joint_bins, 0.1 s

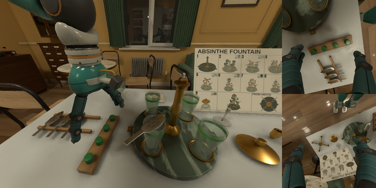R joints 107 83 -50 112 122 -115 -26, 350 -266 459, 0 0 -100, 0 100 0, 126, tips 0 -75 146, 12 74 147, -12 74 147. L joints 89 76 -94 135 -102 67 -105, 325 225 111, 0 0 -100, -100 7 0, 126, tips 0 75 146, 12 -74 147, -12 -74 147. Torso joints 466. Base. Head 25 30. Camera 189 38 300, 79 37 -50, 42 -91 0

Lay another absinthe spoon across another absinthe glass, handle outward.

128 128 128 128 128 128 128 255 128 128 128 128 128 128 128 128 128 122 139 126 125 127 123 126 255 128 128 128 128 128 128 128 128 128 128 128 128 128 128 128
